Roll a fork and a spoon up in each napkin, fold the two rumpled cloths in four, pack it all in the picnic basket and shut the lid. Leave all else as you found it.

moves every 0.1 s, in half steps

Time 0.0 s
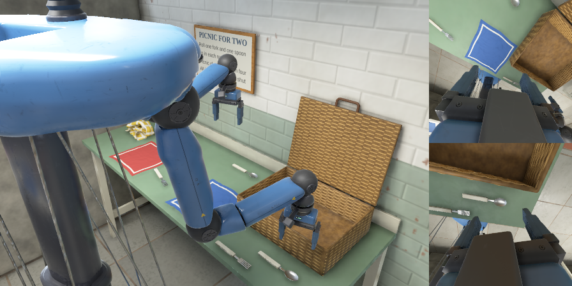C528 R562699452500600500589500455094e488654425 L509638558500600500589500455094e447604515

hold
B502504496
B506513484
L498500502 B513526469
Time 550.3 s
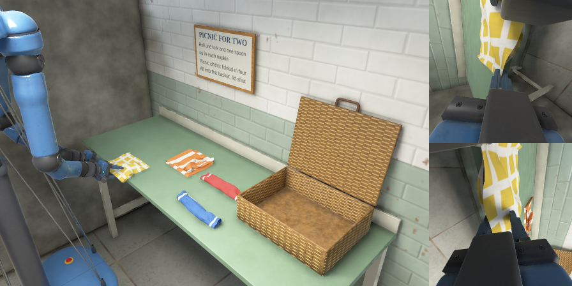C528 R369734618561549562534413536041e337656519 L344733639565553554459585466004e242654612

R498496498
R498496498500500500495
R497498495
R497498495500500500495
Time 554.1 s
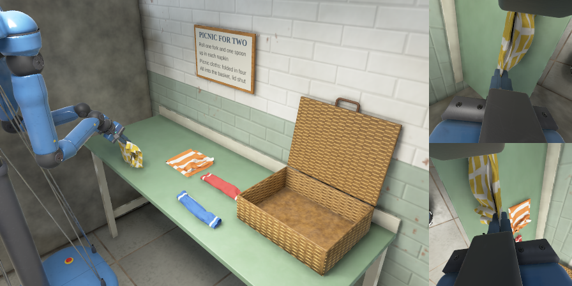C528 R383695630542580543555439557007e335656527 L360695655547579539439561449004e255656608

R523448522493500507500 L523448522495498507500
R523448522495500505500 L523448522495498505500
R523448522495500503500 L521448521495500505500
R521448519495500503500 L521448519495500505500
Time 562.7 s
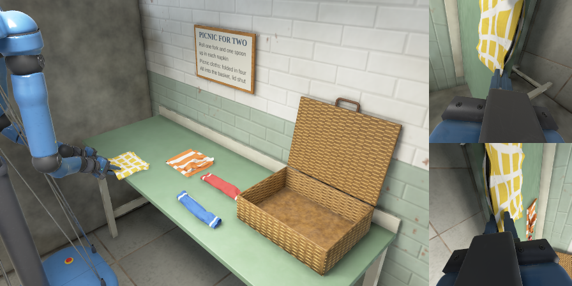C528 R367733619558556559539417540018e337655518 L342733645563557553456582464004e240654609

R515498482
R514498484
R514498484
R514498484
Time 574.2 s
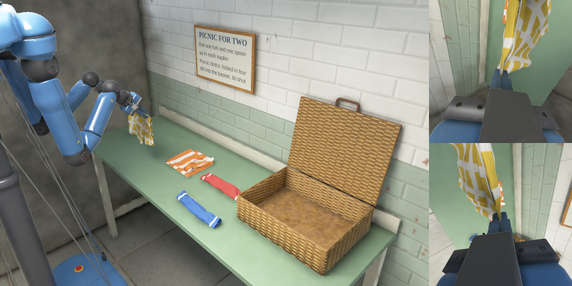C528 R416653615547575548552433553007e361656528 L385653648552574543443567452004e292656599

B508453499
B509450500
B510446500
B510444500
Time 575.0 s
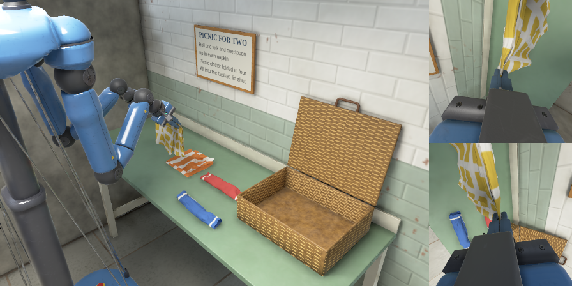C528 R458653583547575548552433553007e401656497 L426653617552574543443567453004e333656569

B511434500
B512433500
B512432500
B512431500
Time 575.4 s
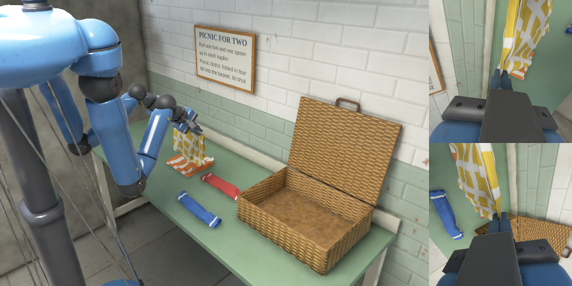C528 R482653564547575548552433553007e426656479 L451653598552574543443567453004e357656550

B512432500
B512432499
B511432499
B511433500
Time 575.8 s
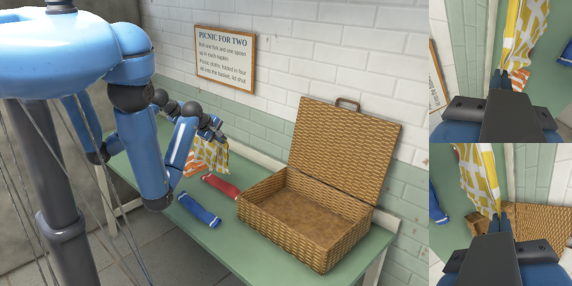C528 R504653548547575548553433553007e450656460 L473653581552574543443567453004e382656532

B512434500
B511436500
B511438499
B510440499
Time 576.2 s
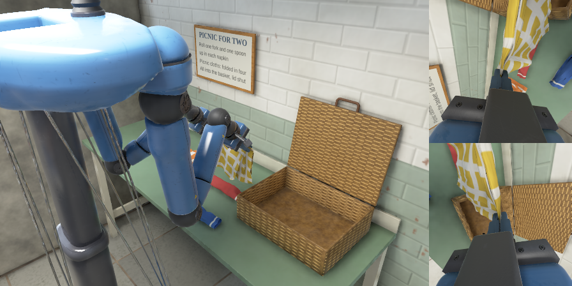C528 R530653528547575548553433553007e474656442 L499653561552574543443567453004e405656514

B510442500
B510445500
B509448500
B508451500
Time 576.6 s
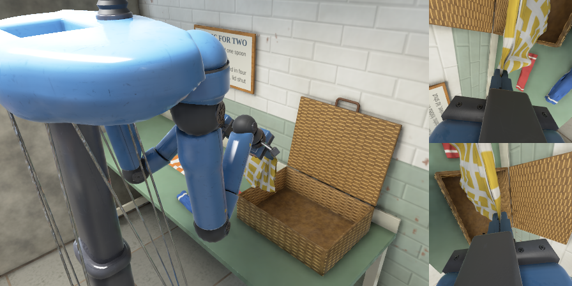C528 R548653514547575548553433553007e494656427 L517653548552574543443567453004e426656499

B508454500
B508458500
B507461500
B506465500
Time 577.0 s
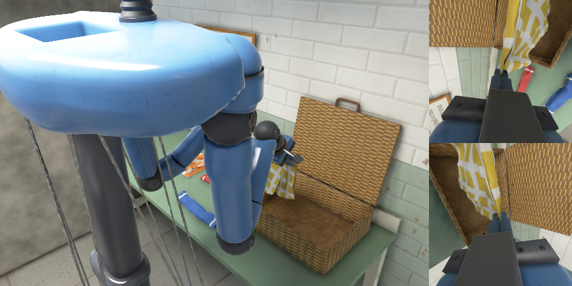C528 R565654501547575548553433553007e510656415 L534653535552574543443567453004e441656487

B505470499
B504475499
B503479500
B503483500
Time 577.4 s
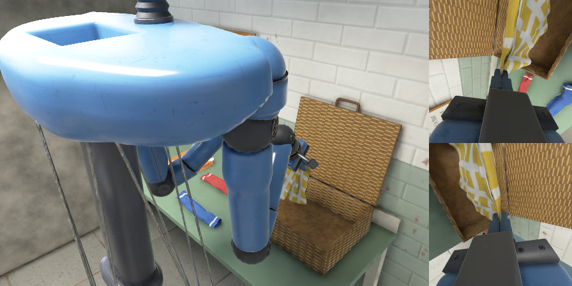C528 R573654495547575548553433553007e519656407 L542653529552574543443567453004e451656479

B503487500
B502492500
hold
hold
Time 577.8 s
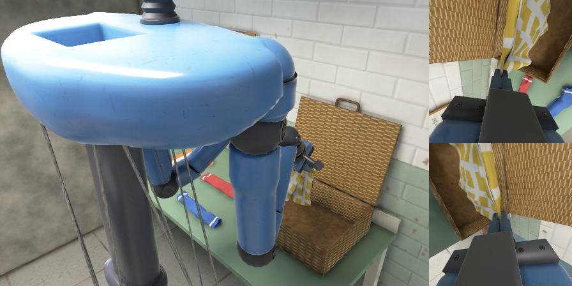C528 R577654492547575548553433553007e522656405 L545654526552574543443567453004e454656477

hold
hold
hold
hold
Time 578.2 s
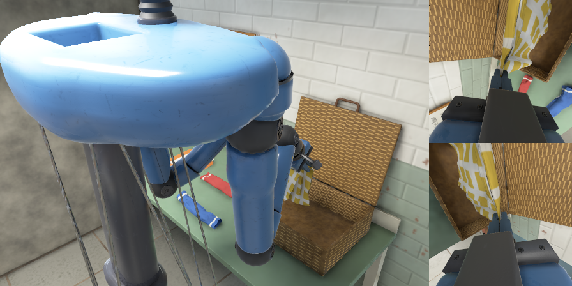C528 R576653493547575547553433553007e522656405 L544653527552574543443567453004e454656477

hold
hold
hold
hold
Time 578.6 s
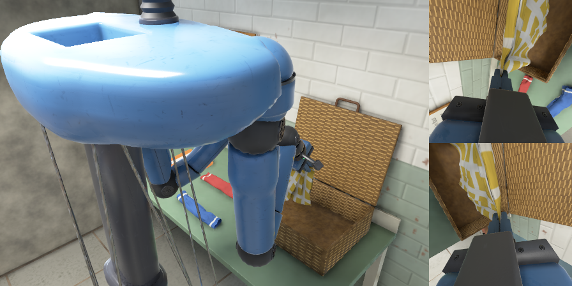C528 R576654493547575547553433553007e522656405 L545653526552574543443567453004e454656477

hold
hold
hold
hold
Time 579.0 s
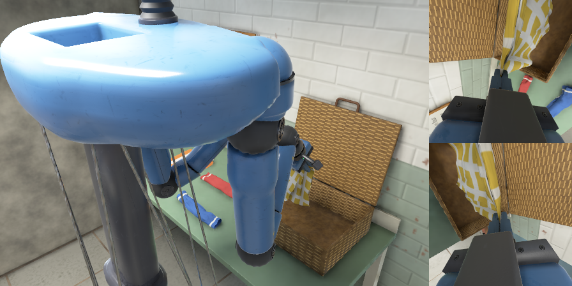C528 R576653493547575547553433553007e522656405 L545653527552574543443567453004e454656477

hold
hold
hold
hold
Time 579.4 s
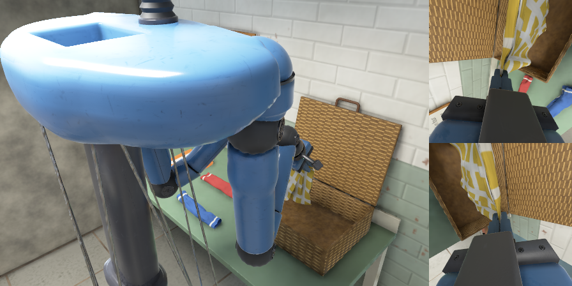C528 R576653493547575547553433553007e522656405 L545653527552574543443567453004e454656477

hold
hold
hold
hold
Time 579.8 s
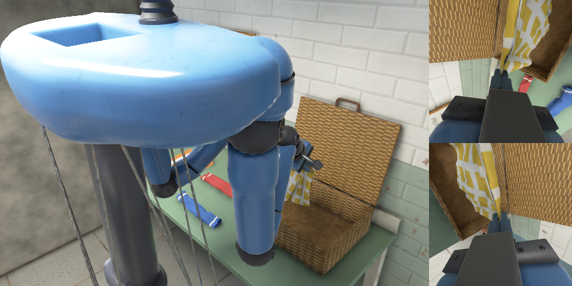C528 R576653493547575547553433553007e522656405 L545653527552574543443567453004e454656477

hold
hold
hold
hold
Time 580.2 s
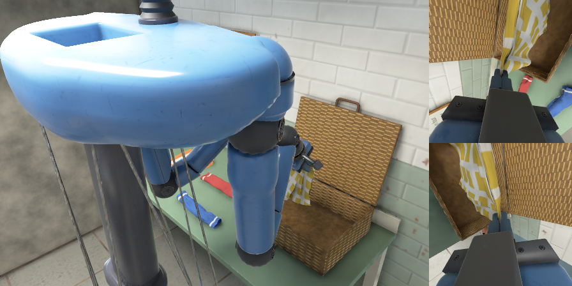C528 R576653493547575547553433553007e522656405 L545653527552574543443567453004e454656477

hold
hold
hold
R506500503 L506500503
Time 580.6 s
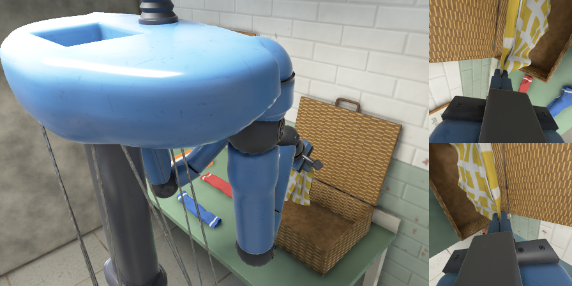C528 R576653493547575547553433553007e522656405 L545653527552574543443567453004e454656477

R513504506 L513502506
R525506512498502502500 L527506512498498502500
R536508517 L538510520
R547512523498502502500 L547512525497498504500
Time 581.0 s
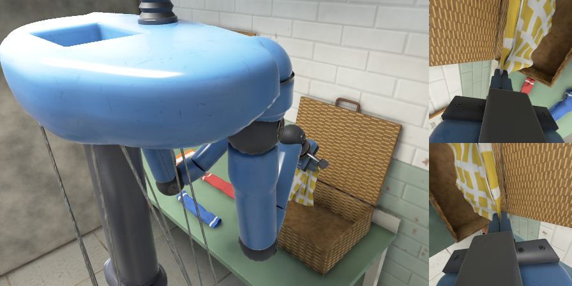C528 R581655495547575546554434553007e524655409 L550655529551575542443566452004e459655479

R553514526497504504500 L553514526
R555514526497504504500 L555514526498498502500
R553514526498504502500 L555512526498498502500
R551512524498504502500 L553512526497498504500
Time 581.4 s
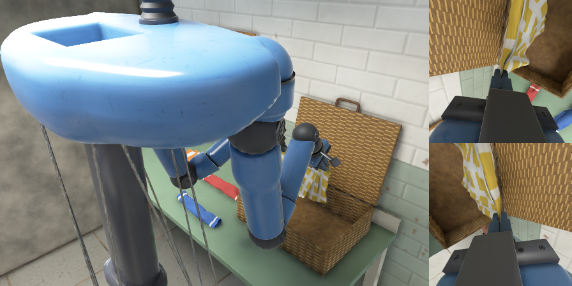C528 R593658501546577543556437553007e530653416 L562658535548577542442564450004e470652484

R551512524498504502500 L553514526497498504500
R549516525497502504500 L549516527498498502500
R545522527497502504500 L545520527498498502500
R539526526497502504500 L539526526495500503500
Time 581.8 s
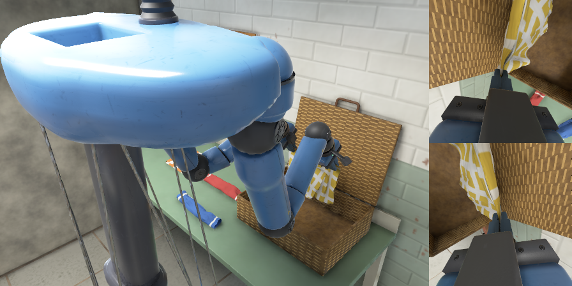C528 R605663508545580540559439553007e537649423 L575663542545579541441561447004e479648489

R533530525495502503500 L533530525495500503500
R529532524495500503500 L529532524495500503500
R526534526497500504500 L526534526495500505500
R526536526497500506500 L526536526
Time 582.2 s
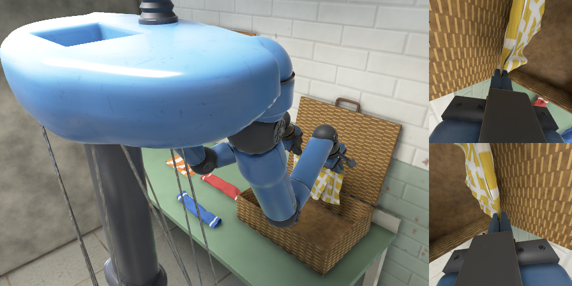C528 R612671514543582538561443555007e542646428 L581671548543582538439557445004e486644493

R527536524495500505500 L527536524497500504500
R525534522495500503500 L527536522495500505500
R523534522497500504500 L523534522495500503500
R518534517497500504500 L516532516497500504500
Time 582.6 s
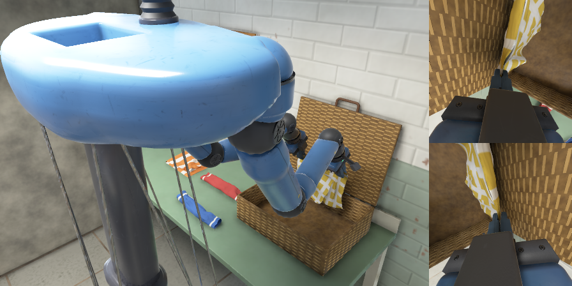C528 R618679519540585535563447556007e547642434 L587679553540584535437554444004e492639497

R511532510497500504500 L511532510497500504500
R503532505497500504500 L505532505497500504500
R498532500 L500530500498500502500
R495530495498500502500 L495530495498500502500
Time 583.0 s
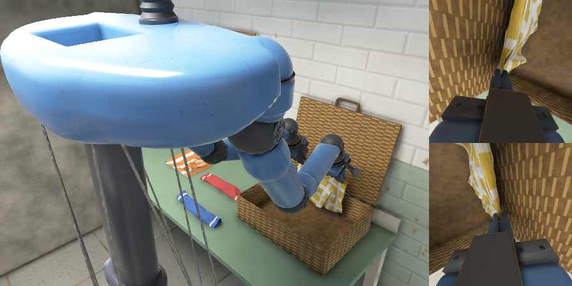C528 R619687520538586534564449557007e548640436 L588686554538586534436551443004e494637498

R491530491495500503500 L489532490495500503500
R484530486495500505500 L484530486495500505500
R479530481495500507500 L481528481495500507500
R475530476495500507500 L475530476493500509500
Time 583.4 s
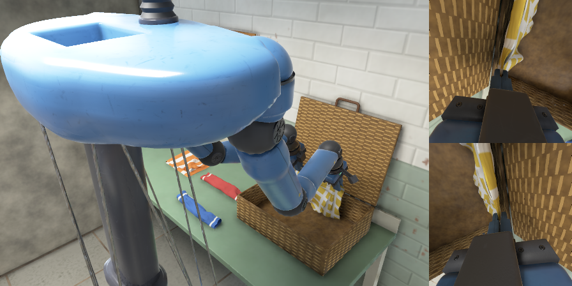C528 R615694517534589531566454559006e547641435 L585693551535589531434546441004e493638498

R472528474493500507500 L472530474493500509500
R470528473493500509500 L470528471493500507500
R470528473493500509500 L470528471493500507500
R470530471493500509500 L470530473493500509500
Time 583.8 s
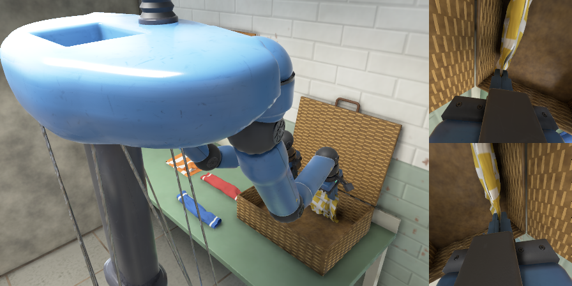C528 R608700511529592526569462561006e545644431 L578700545529592526431539439004e489641495

R470530471493500509500 L470530473493500509500
R472530474493500509500 L472530474491500509500
R472532474491500509500 L472530474490500511500
R472532474491500509500 L472532474490500511500
